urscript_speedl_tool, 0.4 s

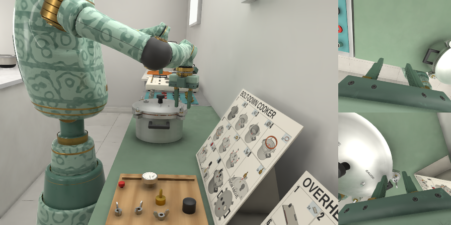R 65 252 1033, 0 100 1, 94 0 -33, 40. L -38 168 1453, 0 100 0, 2 0 -100, 60. Base. Camera 422, 1 27 96, 100 -4 0

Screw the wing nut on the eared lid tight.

speedl(in_tool([0.010, 0.020, -0.002, 0.00, 0.00, 0.00]), a=5) # right
rq_move(161) # right
speedl(in_tool([0.000, 0.000, 0.000, 0.00, 0.00, 0.00]), a=5) # left
rq_move(115) # left
set_base([0.000, 0.000, 0.000])
